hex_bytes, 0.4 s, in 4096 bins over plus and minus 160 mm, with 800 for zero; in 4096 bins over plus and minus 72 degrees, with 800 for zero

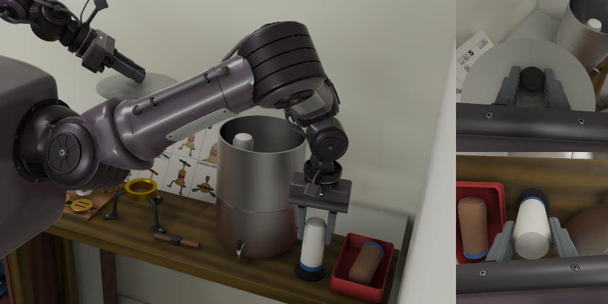R 193 658 935, 0 100 0, -97 0 26, 42. L -177 440 1202, 82 56 11, 14 0 -99, 29. Base. Camera 751, 2 46 89, 100 -4 0

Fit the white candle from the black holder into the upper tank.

7FD7F5716800800800B74800800800800800800FE4800800800
